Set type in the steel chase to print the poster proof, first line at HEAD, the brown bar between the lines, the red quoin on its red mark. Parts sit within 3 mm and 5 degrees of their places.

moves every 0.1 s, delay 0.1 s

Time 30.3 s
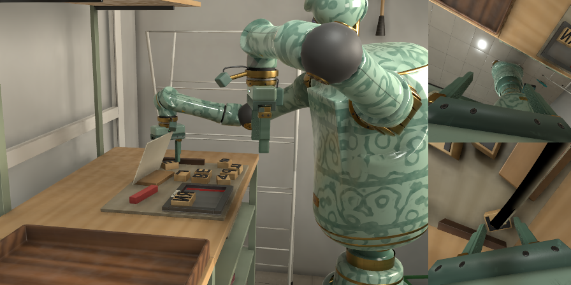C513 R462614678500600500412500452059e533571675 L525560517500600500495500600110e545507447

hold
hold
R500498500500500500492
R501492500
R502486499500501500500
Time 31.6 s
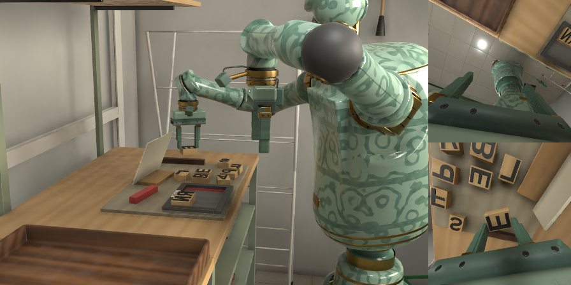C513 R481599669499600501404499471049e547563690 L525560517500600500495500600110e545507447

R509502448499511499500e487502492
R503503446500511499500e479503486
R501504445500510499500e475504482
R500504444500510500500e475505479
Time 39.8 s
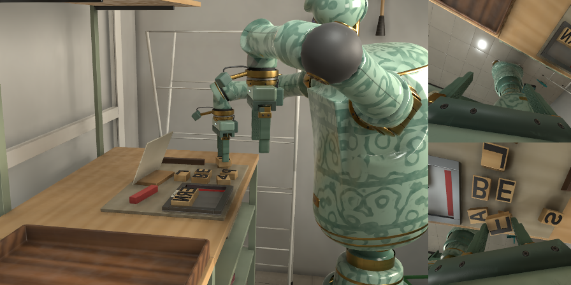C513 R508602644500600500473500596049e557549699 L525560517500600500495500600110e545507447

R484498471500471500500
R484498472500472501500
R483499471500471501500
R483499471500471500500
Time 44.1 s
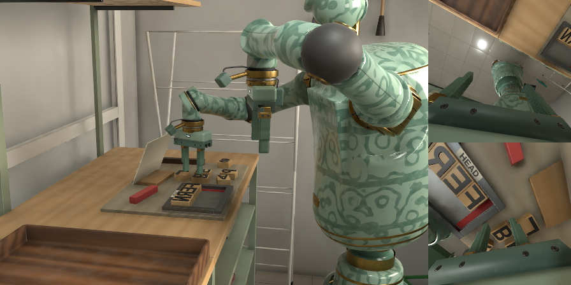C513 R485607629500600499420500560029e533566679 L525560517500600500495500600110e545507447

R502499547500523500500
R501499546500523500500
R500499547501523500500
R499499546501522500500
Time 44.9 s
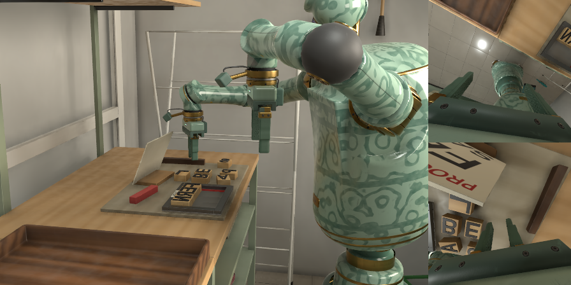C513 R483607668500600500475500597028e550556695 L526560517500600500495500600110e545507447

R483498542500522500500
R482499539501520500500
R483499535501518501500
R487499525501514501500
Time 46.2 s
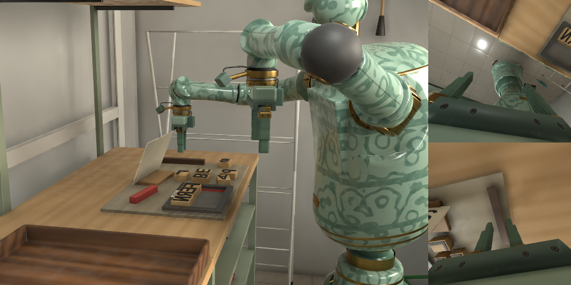C513 R473607691500600500517500599028e545556692 L525560517500600500495500600110e545507447

R501514500
R501512500
R501509500
R500506499
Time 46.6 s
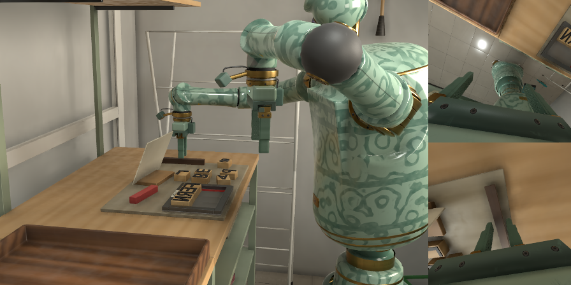C513 R473613691500600500517500599028e546558692 L525560517500600500495500600110e545507447

R500505499
R500503500
R501501500500500500486
hold
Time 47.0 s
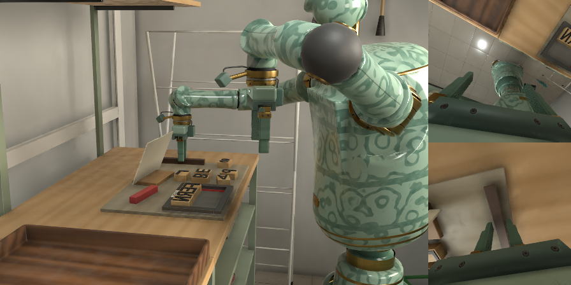C513 R473615691500600500517500599028e545559691 L525560517500600500495500600110e545507447

hold
hold
R500498500500500500493
R500493500500500500504
R501487499
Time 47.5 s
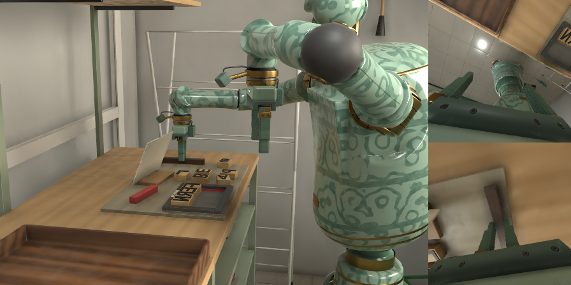C513 R473615691500600500517500599019e546559692 L525560517500600500495500600110e545507447

R504482496500496500500
R507481490500491500500
R513487478500485500500
R519496466500481500500
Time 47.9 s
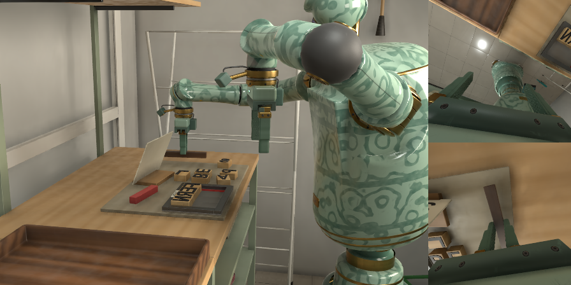C513 R475608688499600500508500600019e547556693 L525560517500600500495500600110e545507447

R521501460500480499500e511503504
R519502458500481499500
R515502457499481499500
R512501456499481499500
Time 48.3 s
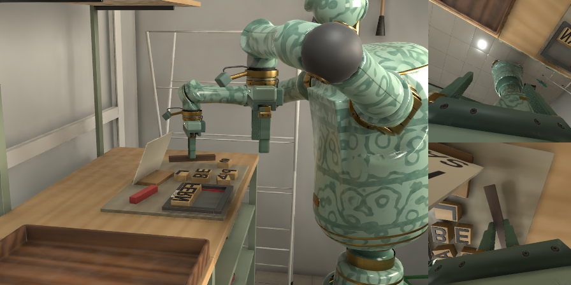C513 R483608671499600501479499598019e552556695 L525560517500600500495500600110e545507447

R510500453499481500500
R508499453500481500500
R507498453500480500500
R506498452500480499500
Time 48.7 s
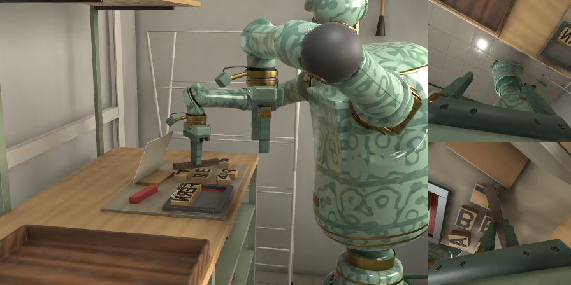C513 R487608652500600500452499588019e548559693 L525560517500600500495500600110e545507447

R506498453500481499500
R506498453500481500500
R506499453500481500500
R506498453499481500500e477511476
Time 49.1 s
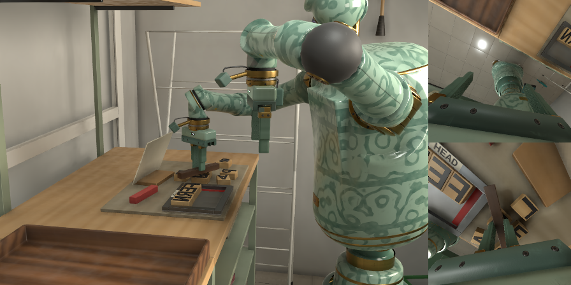C513 R490607631500600501429499571019e539563686 L525560517500600500495500600110e545507447

R506498452499480500500e477511473
R507499453500481500500e477509471
R506498453500481500500e477506469
R506498454500481500500e478505468
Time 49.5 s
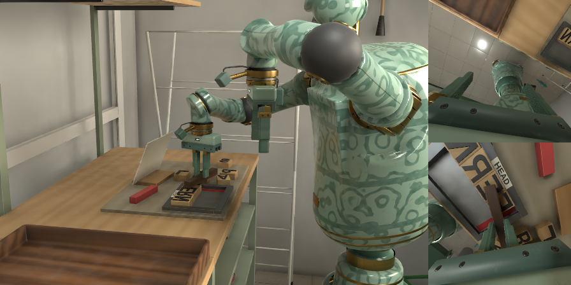C513 R493607611500600500412499548019e529567674 L525560517500600500495500600110e545507447

R506498457500482500500e480504468
R506498462500484500500e484504471
R504498472500489500500
R503499483499493500500
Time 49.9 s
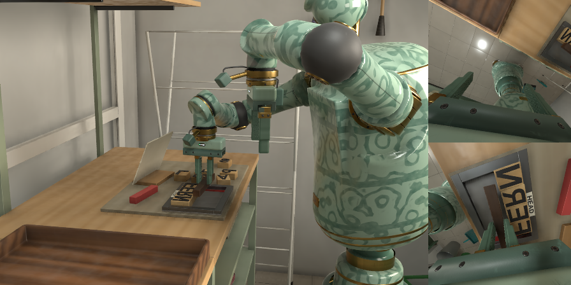C513 R495606594500600501403500524019e520568661 L525560517500600500495500600110e545507447

R501499492
hold
R500499500500500500500
hold
R501500501
R501503500
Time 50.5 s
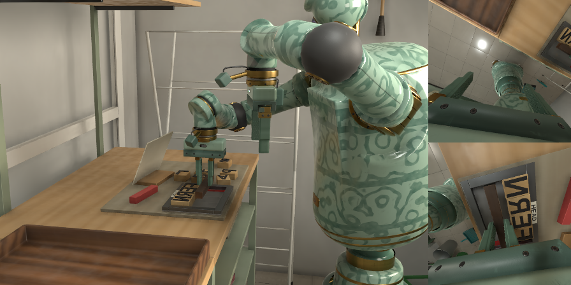C513 R495606590500600500402500520019e519569657 L525560517500600500495500600110e545507447

R501507500500499500500
R501510500
R501511500
R500510500
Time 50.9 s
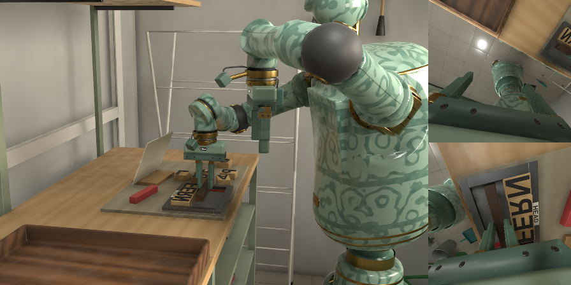C513 R496608591500600500402500519019e520571657 L525560517500600500495500600110e545507447

R500509499
R500507498
R499505498
R499503498
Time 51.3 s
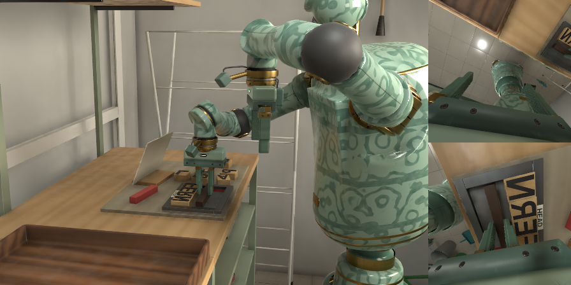C513 R495613590500600500402500519019e521574656 L525560517500600500495500600110e545507447

hold
hold
hold
R501500500501500500510
R501500500501500500507
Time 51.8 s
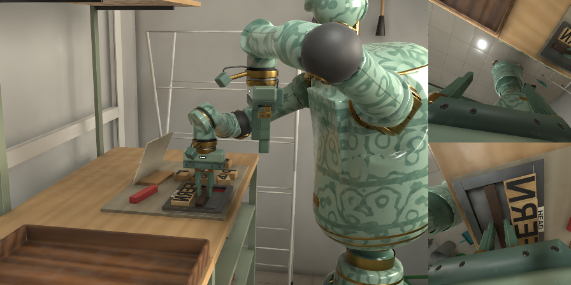C513 R495613590500600500402500519019e521575655 L525560517500600500495500600110e545507447

hold
hold
R500496500
R500491500e498497500
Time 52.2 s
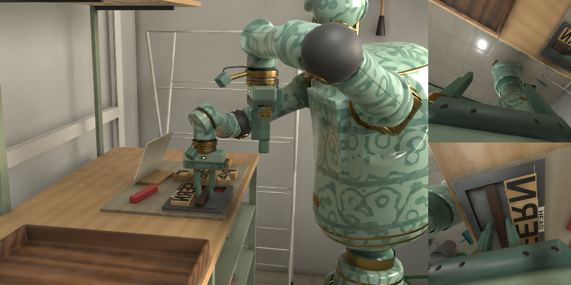C513 R495614590500600501402500519026e521575655 L525560517500600500495500600110e545507447

R500486506
R500483517
R499483531
R499487542
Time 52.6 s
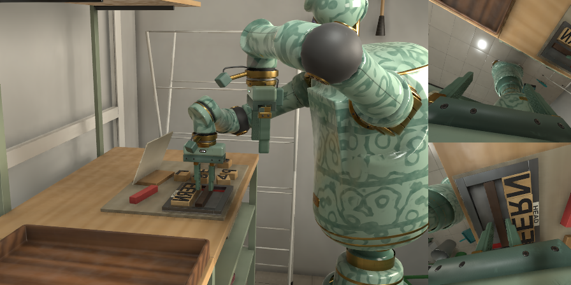C513 R495608593500600501402500519026e520571658 L525560517500600500495500600110e545507447

R498491548499500499516e521494536
R498494550e525497535
R499496550500501500521e526496533
R499497550e527495530
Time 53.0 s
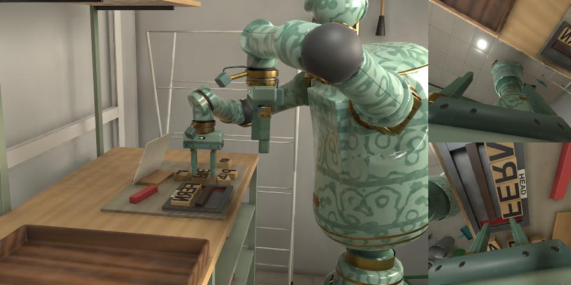C513 R494604612500600500402500519042e529568673 L525560517500600500495500600110e545507447

R498498550e528495527
R498500550e528494525
R499502548e527495521
R499504543
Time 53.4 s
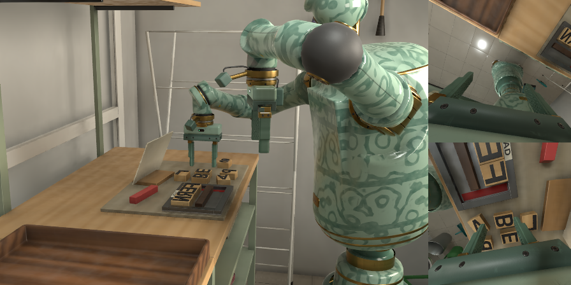C513 R493604634500600500402500520058e541566685 L525560517500600500495500600110e545507447

R499505532
R499507520
R499506510
hold
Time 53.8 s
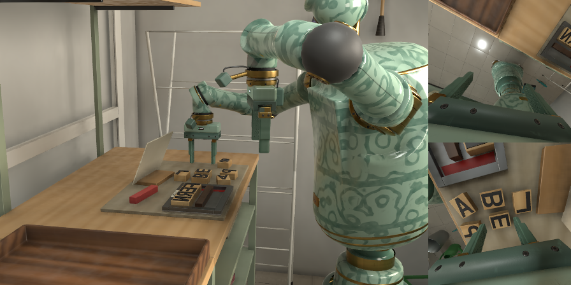C513 R492606648500600500402500520058e549565691 L525560517500600500495500600110e545507447

hold
hold
hold
R501505500
R502510501
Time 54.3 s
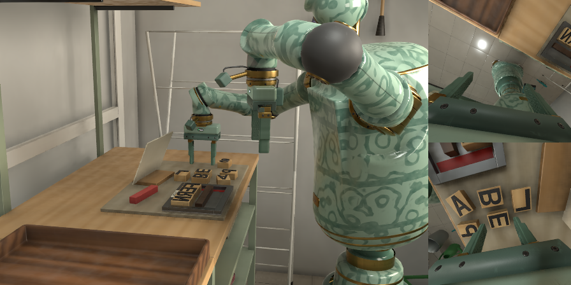C513 R492607649500600500402500520058e549565691 L525560517500600500495500600110e545507447

R502512501
R502511500
R501509500
R501508500
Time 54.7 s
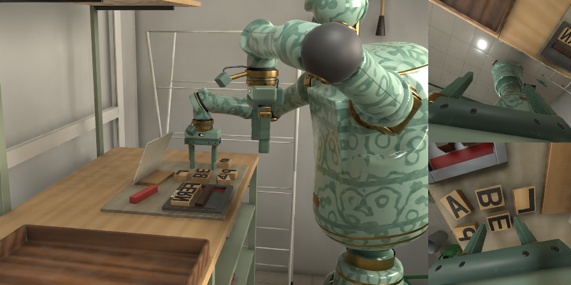C513 R493611649500600500402500520058e551567691 L525560517500600500495500600110e545507447

R500504500
R500501500500500500486
hold
hold
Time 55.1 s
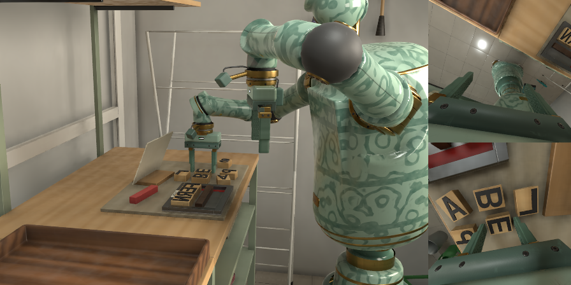C513 R492614649500600500402500520053e551568690 L525560517500600500495500600110e545507447

hold
R501499500
R501493500500500500492
R501486499
R501480495500496500500
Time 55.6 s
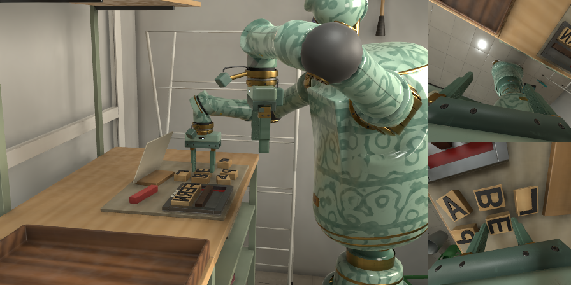C513 R493613649500600500402500520049e551568690 L525560517500600500495500600110e545507447

R502477489500490499500
R503482478500481499500e486500493
R503489470500473500500e483507487
R504494468500468500500e483509485
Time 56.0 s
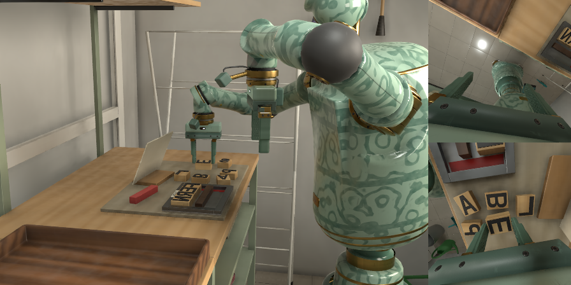C513 R493604644500600500400500505049e547565690 L525560517500600500495500600110e545507447

R504495470500467499500
R504497471499466499500
R503498472499466500500e485503487
R503498474499466500500e485498489
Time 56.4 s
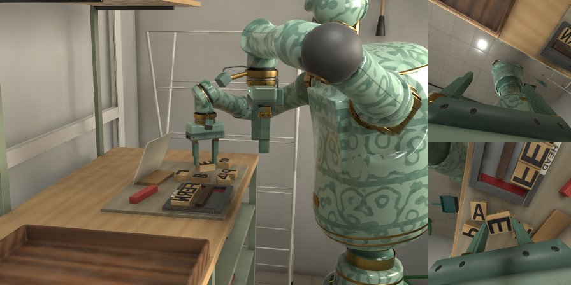C513 R495602631500600500409501458049e540568683 L525560517500600500495500600110e545507447

R504498475500466500500e485498489
R504498475500465500500e485499487
R503498475500465500500e486500486
R503498476499464499500e486499486
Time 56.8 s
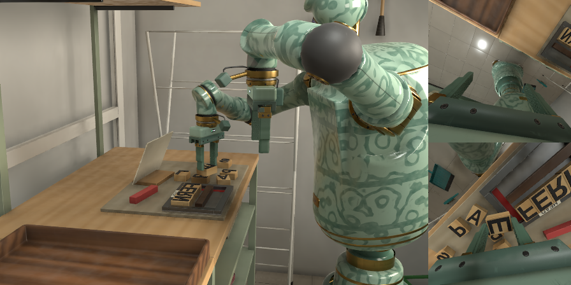C513 R496602620500600501442500418049e533568678 L525560517500600500495500600110e545507447

R503499476499464499500e486499486
R503499476500465500500e486497486
R503499476500465500500e487499484
R504499476499465500500e487499484
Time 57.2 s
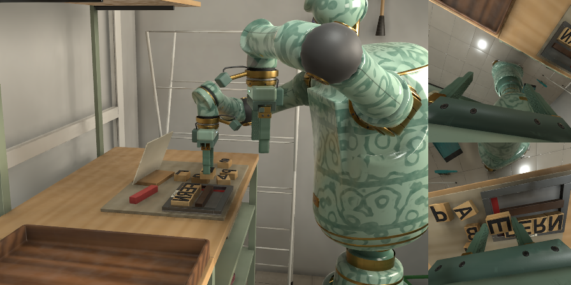C513 R497602609500600501492501400049e527567672 L525560517500600500495500600110e545507447

R504500475499464500500e487501482
R503499475500464500500e487499481
R503499474500465499500e488500479
R504500473500466499500e488499479
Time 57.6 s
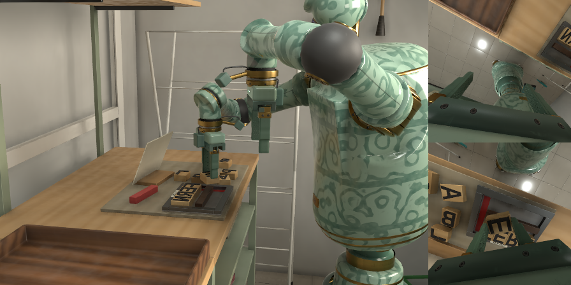C513 R499601599500600500543500410049e521567664 L525560517500600500495500600110e545507447

R504501473500466500500e489502477
R503501471499466500500e490502476
R504502470499467500500e491503475
R504503470500470500500e492503473
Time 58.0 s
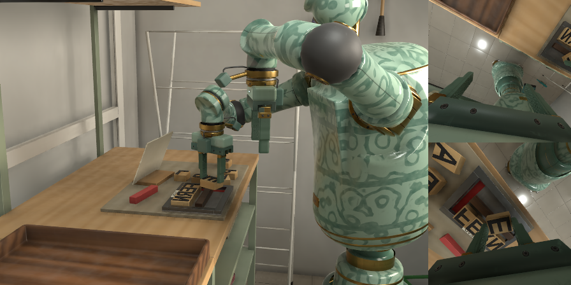C513 R500602587500600500582500442049e516567654 L525560517500600500495500600110e545507447

R504505472500475500500e493502475
R503505479500482500500
R502506489499489500500
R501504496
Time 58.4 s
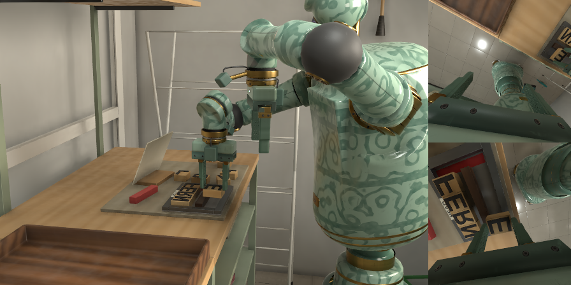C513 R502604575500600501597500476049e514568644 L525560517500600500495500600110e545507447

R501501499500499500500
hold
hold
R501503500
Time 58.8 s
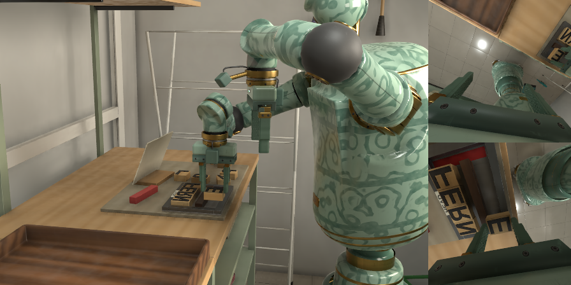C513 R502605574500600500598500480049e514569643 L525560517500600500495500600110e545507447

R501506501
R500508501
R499507501
R496505501
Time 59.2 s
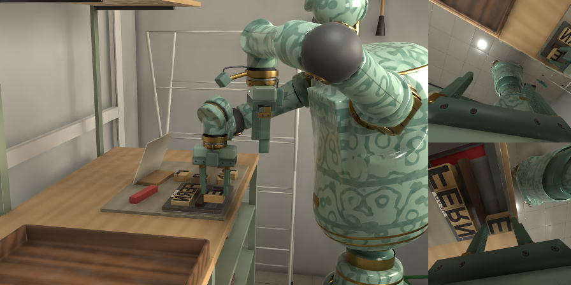C513 R502607574500600500598500480049e515571643 L525560517500600500495500600110e545507447

R493503501
R491502501
R491501501
R493500501
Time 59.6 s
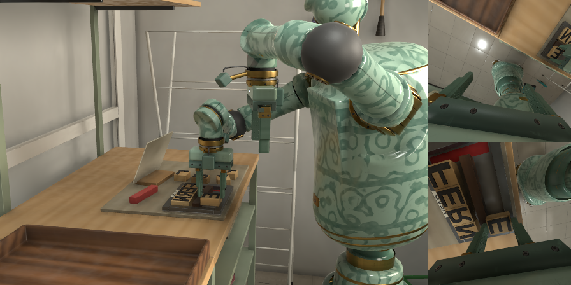C513 R499609575500600500598500480049e516573643 L525560517500600500495500600110e545507447

R496501500
R499503499
R500505498
R500506498
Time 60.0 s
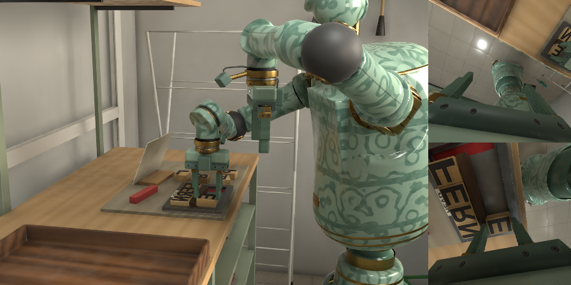C513 R497610575500600500598500480049e516574642 L525560517500600500495500600110e545507447

R500505499
R501503500
hold
R501500500500499500500
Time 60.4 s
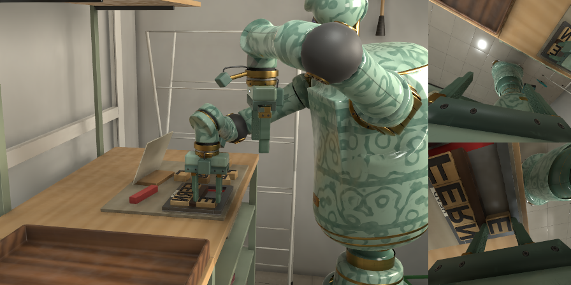C513 R497612574500600500598500480049e517575641 L525560517500600500495500600110e545507447

hold
hold
R500500500500500500510
R500500500500500500507
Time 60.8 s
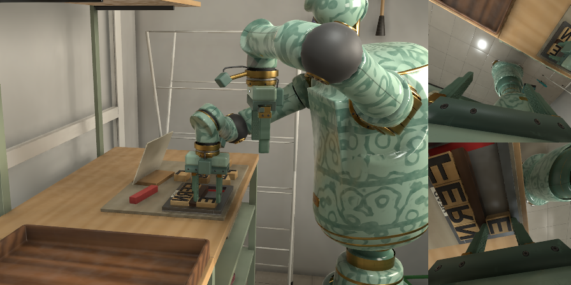C513 R497612574500600500598500481049e517575641 L525560517500600500495500600110e545507447

hold
R501495500
R500489502500501500500
R497485512499506500500
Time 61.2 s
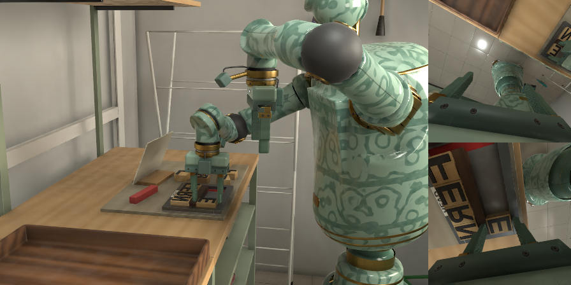C513 R497611574500600500598500481056e517575641 L525560517500600500495500600110e545507447

R493485524499512500500
R491488533498518500503e504491530
R490492536498522501500e508494532
R490495537499524501500e511494532
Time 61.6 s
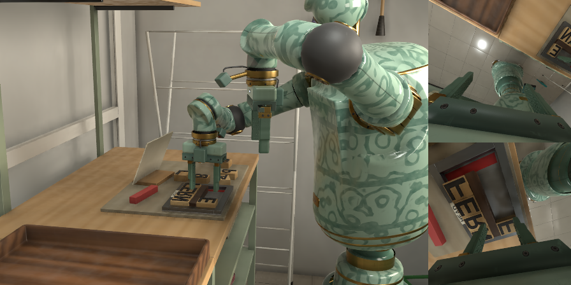C513 R494606583499600499594500465059e516570650 L525560517500600500495500600110e545507447

R490495536499525501500e512493530
R490496535498526501500
R490498534498527501500
R490498534499527502500
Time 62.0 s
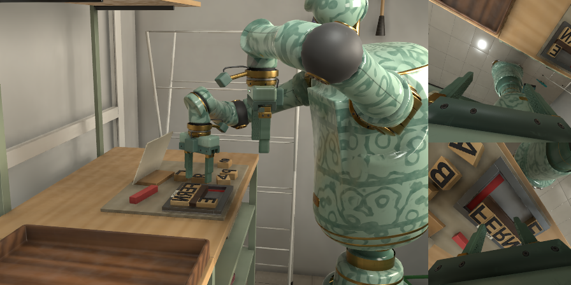C513 R490604598497600497575500434059e521567663 L525560517500600500495500600110e545507447

R491498534499527502500
R491498534499527502500
R490499534500527502500
R489499535500527502500
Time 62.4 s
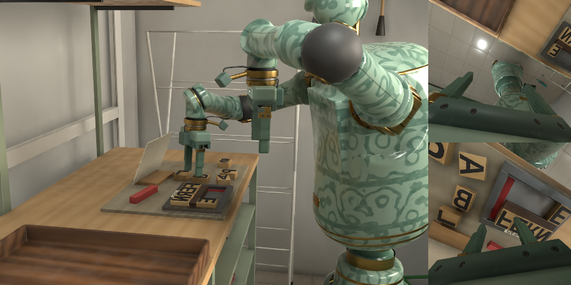C513 R486603613494600496543499410059e528564674 L525560517500600500495500600110e545507447

R490499535500526502500
R490500537500525502500
R490501538500524502500e515498514
R490503536500521502500
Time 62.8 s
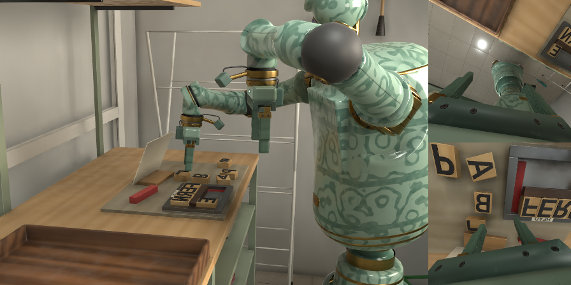C513 R481603628490600499505500400059e533561682 L525560517500600500495500600110e545507447

R491505533501517502500
R494506523501511501500
R497506513501506501500
R499504505
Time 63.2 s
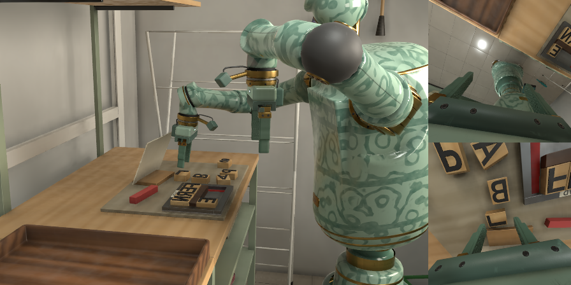C513 R477606642489599503479500402059e539561686 L525560517500600500495500600110e545507447

hold
hold
R500505500
R499510501
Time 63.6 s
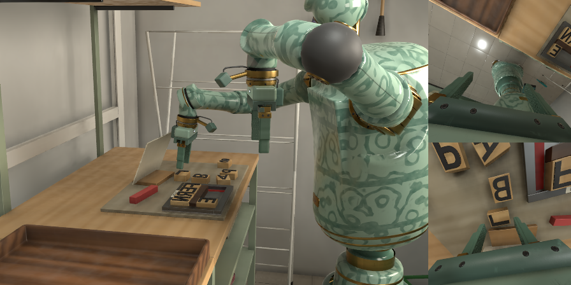C513 R476607643488599503477500403059e539561686 L525560517500600500495500600110e545507447

R499512501
R499511500
R500510500
R500507499
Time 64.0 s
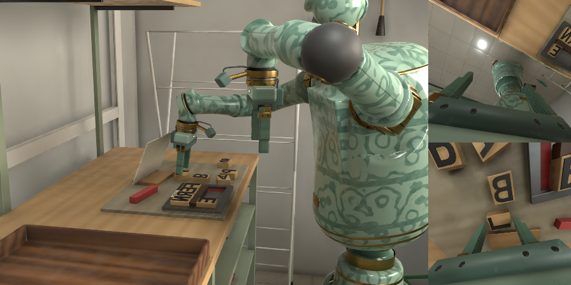C513 R476611643488599503478500403059e540563686 L525560517500600500495500600110e545507447

R500504500
R501501500500500500485
hold
hold
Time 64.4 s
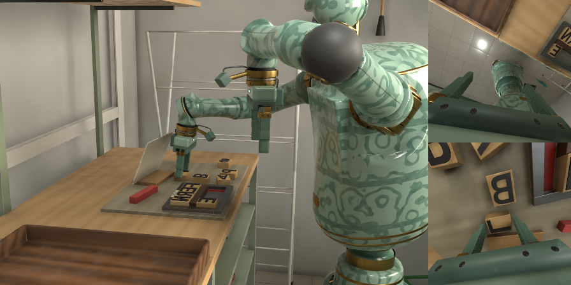C513 R476614643488599503477500403050e540564685 L525560517500600500495500600110e545507447

hold
R500499500
R500493500500500500492
R501486499500501500500
R503479494500504500500
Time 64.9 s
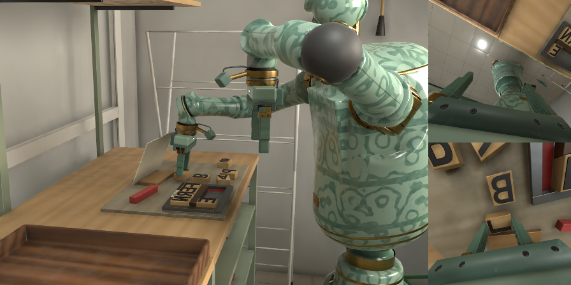C513 R476612643488599503477500403049e540564685 L525560517500600500495500600110e545507447

R506476487500508500500
R510480475500515500500
R514488466500521500500
R515493463500526500500
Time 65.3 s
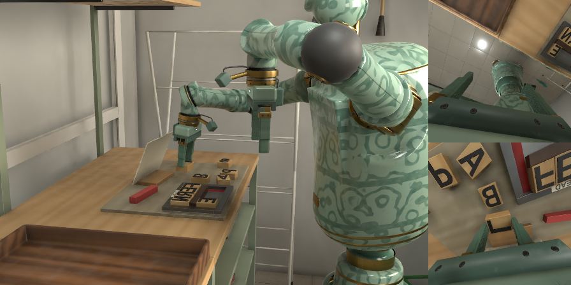C513 R479603635488599505462500408049e536560685 L525560517500600500495500600110e545507447

R516495463500528500500
R515496465500530500500
R514497466500531500500
R514498467499531500500
